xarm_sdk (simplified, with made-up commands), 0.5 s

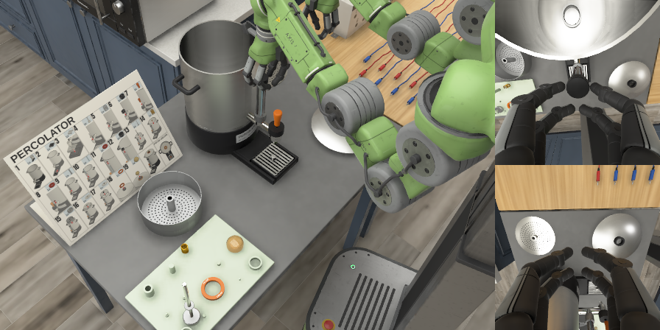R 493 -370 270, 0 0 -100, -97 26 0, 12, tips 19 -14 146, 18 14 147, -18 14 147, -18 -14 146. L 516 -60 325, 0 0 -100, -39 -92 0, 37, tips 18 26 146, 18 -27 146, -18 -11 141, -18 10 141. Base. Camera 137 813 1256, 26 -53 -81, -89 -45 1
right.set_servo_cartesian([493.4, -370.0, 269.7, -179.9, -0.1, -104.8])
right.set_gripper_position(80)
right.move_thumb(18.6, -13.7, 146.2)
right.move_index(18.4, 14.1, 146.7)
right.move_middle(-18.4, 13.7, 146.6)
right.move_ring(-18.4, -14.1, 146.3)
left.set_servo_cartesian([515.7, -59.6, 325.4, 179.9, 0.1, -23.1])
left.set_gripper_position(249)
left.move_thumb(18.2, 26.3, 146.4)
left.move_index(18.4, -26.6, 146.2)
left.move_middle(-18.4, -10.8, 141.2)
left.move_ring(-18.4, 10.3, 141.2)
base.move(0.0, 0.0, 0.0)

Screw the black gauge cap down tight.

right.set_servo_cartesian([493.7, -369.9, 269.7, -179.9, -0.2, -104.8])
right.move_middle(-18.4, 13.5, 146.6)
left.set_servo_cartesian([515.7, -61.1, 325.4, 180.0, 0.2, -18.1])
left.set_gripper_position(100)
left.move_thumb(18.3, 13.8, 143.6)
left.move_index(18.4, -10.8, 142.4)
left.move_middle(-18.4, -6.7, 141.9)
left.move_ring(-18.4, 6.7, 141.9)
base.move(0.1, 0.0, 0.0)
